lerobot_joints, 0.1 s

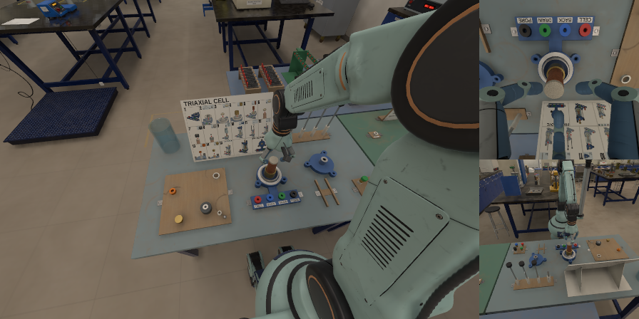R joints -1 9 119 0 44 -58, 387 8 166, 0 1 -100, 51 86 1, 56, tips 0 -36 138, 31 18 138, -31 18 138. Torso joints 272. Base. Camera 43 198 683, 56 -9 -82, -16 -99 0
{"j1.pos": -1.0, "j2.pos": 8.5, "j3.pos": 118.8, "j4.pos": 0.2, "j5.pos": 44.3, "j6.pos": -58.5, "grip.pos": 40, "thumb_x.pos": 0.0, "thumb_y.pos": -36.1, "thumb_z.pos": 138.0, "index_x.pos": 31.4, "index_y.pos": 18.2, "index_z.pos": 137.6, "middle_x.pos": -31.3, "middle_y.pos": 17.6, "middle_z.pos": 137.6, "t1.pos": 272.4, "forward.pos": 0.0, "left.pos": 0.0, "turn_left.pos": 0.0}

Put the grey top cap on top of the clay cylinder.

{"j1.pos": -6.9, "j2.pos": 8.2, "j3.pos": 121.2, "j4.pos": -0.8, "j5.pos": 42.9, "j6.pos": -48.1, "grip.pos": 40, "thumb_x.pos": 0.0, "thumb_y.pos": -35.8, "thumb_z.pos": 137.4, "index_x.pos": 31.7, "index_y.pos": 18.4, "index_z.pos": 137.7, "middle_x.pos": -32.0, "middle_y.pos": 18.1, "middle_z.pos": 137.7, "t1.pos": 272.3, "forward.pos": 0.0, "left.pos": 0.0, "turn_left.pos": 0.0}
